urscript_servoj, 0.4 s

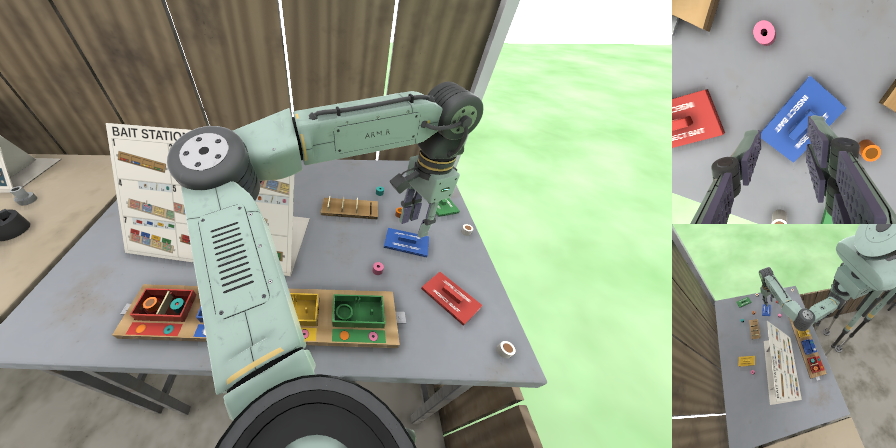R joints -21 105 81 106 -108 -95 -9, 613 -263 103, -1 1 -100, 98 22 -1, 40. Torso joints 612. Base. Camera 236 -14 523, 69 -12 -72, -17 -98 0
servoj([-0.3664, 1.8395, 1.4117, 1.8473, -1.8829, -1.6513, -0.1652])
rq_move(170)
set_torso([0.612])
set_base([0.000, 0.000, 0.0000])

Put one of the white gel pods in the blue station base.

servoj([-0.0159, 1.8145, 1.4868, 1.4887, -1.8093, -1.6728, 0.1515])
set_base([0.000, 0.000, 0.0001])
